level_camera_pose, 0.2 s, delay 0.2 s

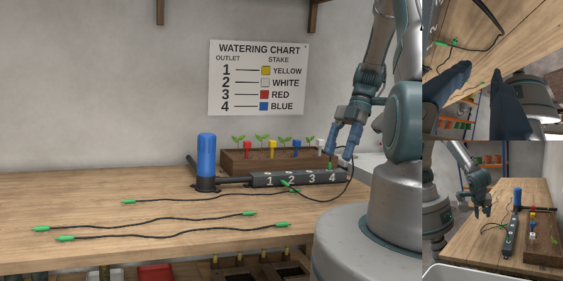R 392 262 1026, -30 89 -34, 66 -6 -75, 42. Base. Camera 405, 1 22 98, 100 -3 0
R598566507470589466566494425042 B500500500

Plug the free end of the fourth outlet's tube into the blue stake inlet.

R598566507469589466528474407042
